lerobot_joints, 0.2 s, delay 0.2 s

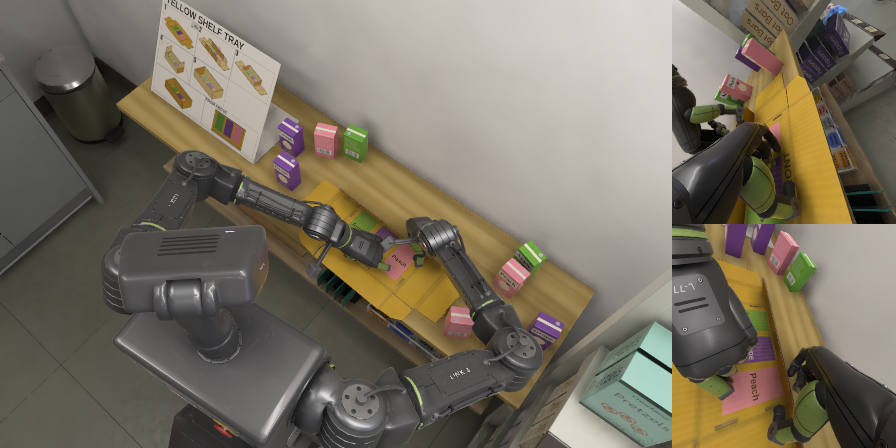R joints 68 37 -88 90 62 -51 21, 513 -113 841, -12 -9 -99, 77 62 -15, 28, tips 16 17 107, 16 76 107, 6 44 75, -10 41 66, -22 39 60. L joints 65 25 -100 95 50 -35 0, 443 -24 800, 25 4 -97, -16 99 0, 28, tips 17 -17 107, 16 -77 107, 6 -44 75, -10 -40 66, -21 -39 59. Torso joints 457. Base. Camera -95 -288 2116, 39 26 -88, 53 -85 -1
{"right_j1.pos": 67.6, "right_j2.pos": 37.0, "right_j3.pos": -88.4, "right_j4.pos": 90.3, "right_j5.pos": 62.3, "right_j6.pos": -51.2, "right_j7.pos": 20.7, "right_grip.pos": 29, "right_thumb_x.pos": 16.0, "right_thumb_y.pos": 16.7, "right_thumb_z.pos": 106.8, "right_index_x.pos": 16.2, "right_index_y.pos": 75.9, "right_index_z.pos": 107.3, "right_middle_x.pos": 6.0, "right_middle_y.pos": 43.8, "right_middle_z.pos": 74.7, "right_ring_x.pos": -10.1, "right_ring_y.pos": 40.6, "right_ring_z.pos": 65.8, "right_little_x.pos": -21.7, "right_little_y.pos": 38.6, "right_little_z.pos": 59.7, "left_j1.pos": 65.2, "left_j2.pos": 25.4, "left_j3.pos": -100.1, "left_j4.pos": 95.0, "left_j5.pos": 49.5, "left_j6.pos": -34.7, "left_j7.pos": -0.3, "left_grip.pos": 29, "left_thumb_x.pos": 16.9, "left_thumb_y.pos": -16.9, "left_thumb_z.pos": 106.6, "left_index_x.pos": 16.1, "left_index_y.pos": -76.6, "left_index_z.pos": 107.1, "left_middle_x.pos": 6.0, "left_middle_y.pos": -43.7, "left_middle_z.pos": 74.7, "left_ring_x.pos": -9.8, "left_ring_y.pos": -40.2, "left_ring_z.pos": 66.0, "left_little_x.pos": -21.0, "left_little_y.pos": -39.4, "left_little_z.pos": 59.4, "t1.pos": 457.3, "forward.pos": 0.0, "left.pos": 0.0, "turn_left.pos": 0.0}

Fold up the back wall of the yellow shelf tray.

{"right_j1.pos": 70.2, "right_j2.pos": 34.4, "right_j3.pos": -86.8, "right_j4.pos": 88.9, "right_j5.pos": 62.4, "right_j6.pos": -55.3, "right_j7.pos": 24.9, "right_grip.pos": 28, "right_thumb_x.pos": 15.8, "right_thumb_y.pos": 16.7, "right_thumb_z.pos": 107.5, "right_index_x.pos": 16.3, "right_index_y.pos": 73.4, "right_index_z.pos": 107.5, "right_middle_x.pos": 6.0, "right_middle_y.pos": 43.8, "right_middle_z.pos": 74.5, "right_ring_x.pos": -10.2, "right_ring_y.pos": 39.8, "right_ring_z.pos": 66.6, "right_little_x.pos": -21.5, "right_little_y.pos": 38.6, "right_little_z.pos": 59.7, "left_j1.pos": 65.8, "left_j2.pos": 24.8, "left_j3.pos": -101.0, "left_j4.pos": 94.1, "left_j5.pos": 51.1, "left_j6.pos": -36.4, "left_j7.pos": -1.3, "left_grip.pos": 35, "left_thumb_x.pos": 16.3, "left_thumb_y.pos": -16.3, "left_thumb_z.pos": 106.7, "left_index_x.pos": 15.1, "left_index_y.pos": -85.5, "left_index_z.pos": 113.0, "left_middle_x.pos": 6.0, "left_middle_y.pos": -43.7, "left_middle_z.pos": 74.5, "left_ring_x.pos": -9.8, "left_ring_y.pos": -40.4, "left_ring_z.pos": 65.8, "left_little_x.pos": -20.7, "left_little_y.pos": -39.4, "left_little_z.pos": 59.4, "t1.pos": 456.8, "forward.pos": 0.1, "left.pos": 0.0, "turn_left.pos": 0.0}
